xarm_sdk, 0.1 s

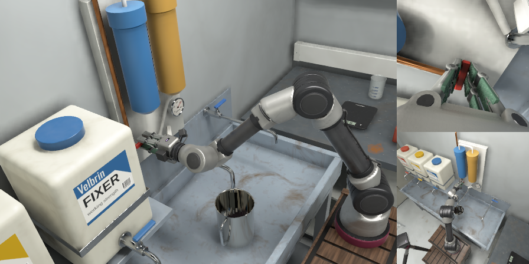R 957 227 1203, 100 0 -6, -6 -8 -99, 18. Camera 116 921 1975, 53 -62 -58, -80 -59 -10
arm.set_servo_cartesian([956.6, 226.9, 1203.3, -93.6, -4.6, -89.9])
arm.set_gripper_position(136)

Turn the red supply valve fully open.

arm.set_servo_cartesian([956.8, 228.4, 1211.4, -93.6, -13.7, -89.9])
arm.set_gripper_position(0)
